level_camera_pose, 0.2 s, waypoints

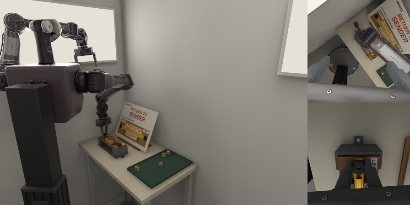R -387 644 1399, 0 100 0, 70 0 71, 24. L -457 126 1364, 10 99 12, 99 -10 3, 110. Base. Camera 738, 0 28 96, 100 1 0
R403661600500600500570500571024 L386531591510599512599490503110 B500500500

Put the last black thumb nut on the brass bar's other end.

R403661600500600500596500529016
